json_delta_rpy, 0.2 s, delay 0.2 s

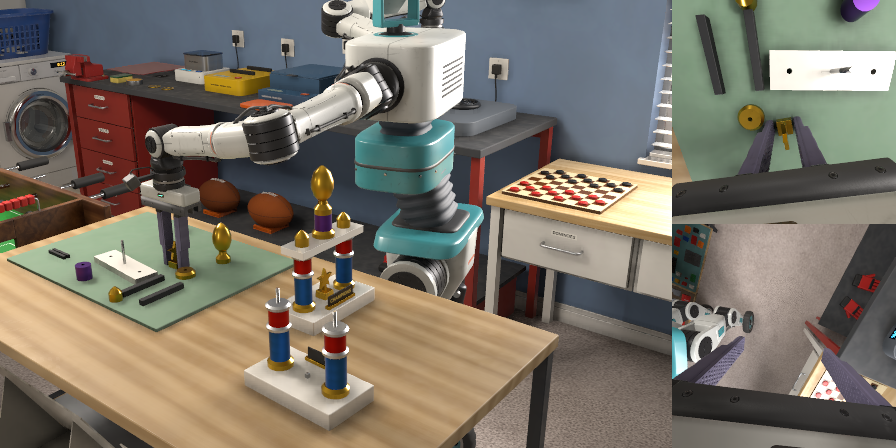R 138 -507 1093, 0 0 -100, 0 -100 0, 128. L 388 464 882, 0 -1 -100, 98 -22 1, 32. Base. Camera -508 1646 1506, 38 -85 -35, -92 -40 -1

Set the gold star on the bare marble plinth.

{"left": {"grip": 0.00}}
